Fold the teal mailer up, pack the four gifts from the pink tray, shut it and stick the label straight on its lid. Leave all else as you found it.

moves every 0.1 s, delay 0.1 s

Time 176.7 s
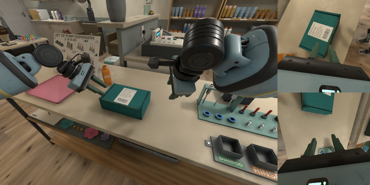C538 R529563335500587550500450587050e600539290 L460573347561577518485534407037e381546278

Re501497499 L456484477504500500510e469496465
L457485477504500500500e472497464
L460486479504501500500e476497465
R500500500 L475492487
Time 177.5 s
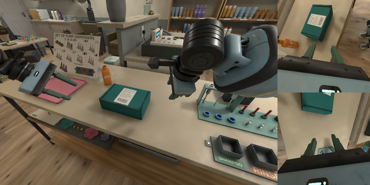C538 R529563335500587550500450587050e600539289 L437565335562575525485542410050e364544257

hold
L500500500
hold
hold
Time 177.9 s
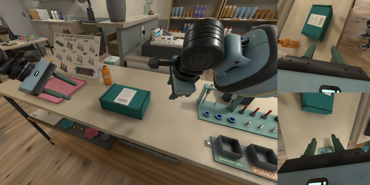C538 R529563335500587550500450587050e600539289 L437565335562575525485542410050e364544257

hold
hold
hold
hold
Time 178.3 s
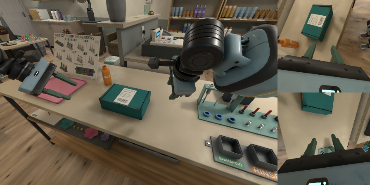C538 R529563335500587550500450587050e600539290 L437565335562575525485542410050e364544257

done
